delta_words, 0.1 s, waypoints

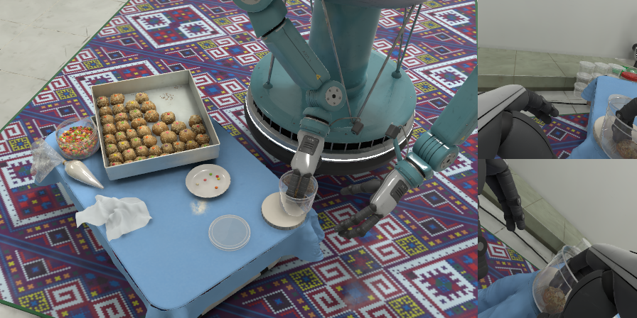R 149 827 694, -9 98 -20, -43 -22 -88, 34, tips 15 23 124, 21 72 125, 4 73 125. L 236 813 642, -74 65 18, 24 1 97, 92, tips 15 7 124, 21 -100 125, 4 -100 125. Camera 851, 1 72 70, 100 -2 0

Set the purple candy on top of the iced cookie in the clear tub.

R right 0 tipaway 0 close 15t499504500i500497500m500497499 L right 0 close 1t500500500i501501500m500500500
